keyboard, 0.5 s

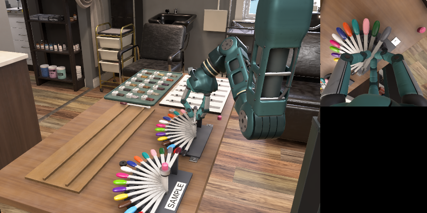R 122 430 878, -11 99 3, 98 11 -17, 9, tips 0 -16 151, 9 5 150, -10 6 150. Base. Camera 1401, 0 42 91, 100 0 0

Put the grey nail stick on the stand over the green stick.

> a1 s7 z7 thumb 0 -11 3 index 4 6 2 middle -3 6 1
